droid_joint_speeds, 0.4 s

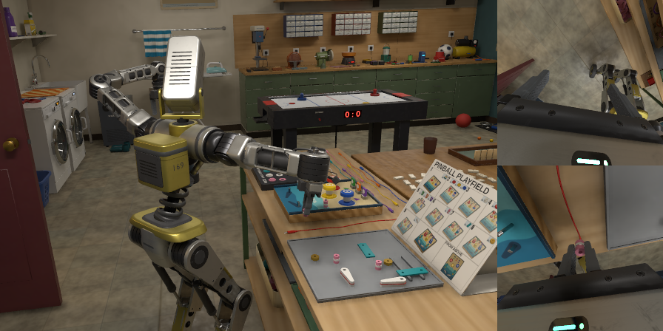R joints 45 89 -58 123 -88 83 73, 290 -354 90, -14 12 -98, -65 -76 0, 17. L joints 21 124 -7 104 125 -97 8, 294 448 359, 0 0 -100, 0 -100 0, 110. Torso joints 365. Base. Camera -912 -1145 748, 71 63 -32, 65 -76 -3

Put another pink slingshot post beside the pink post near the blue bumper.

[0.48, -0.79, 0.02, -0.54, -0.09, 0.59, 0.19, 0.91, 0.00, 0.00, 0.00, 0.01, 0.00, 0.00, 0.00, 0.00, 0.002, 0.000, 0.000, 0.000]
